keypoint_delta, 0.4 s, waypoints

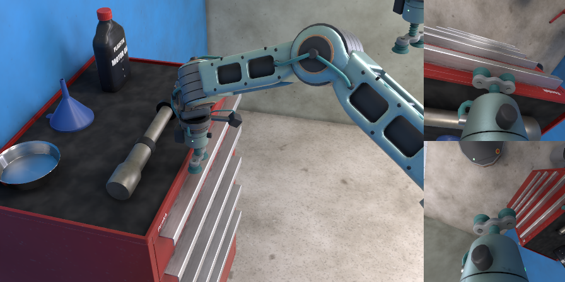R 374 472 885, 0 100 0, -88 0 -48, 40. L -59 740 864, -1 100 0, -29 0 -96, 0. Camera 1712, -2 62 79, 100 4 0

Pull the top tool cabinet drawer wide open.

R500500500 L492543499499499500499499500
